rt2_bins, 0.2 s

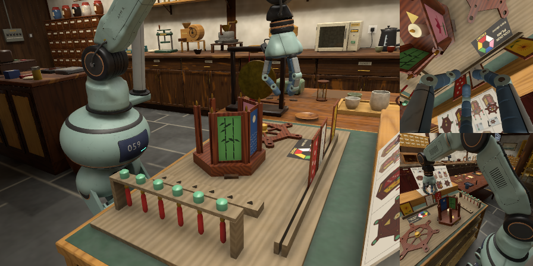R 576 101 1035, 11 0 -99, 92 38 10, 27, tips 0 -22 147, 19 11 146, -19 11 147. Base. Camera 802 -658 1212, -53 77 -36, 84 54 -6

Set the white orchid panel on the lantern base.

0 146 127 126 132 126 101 207 128 128 128 128 128 128 128 128 128 128 128 128
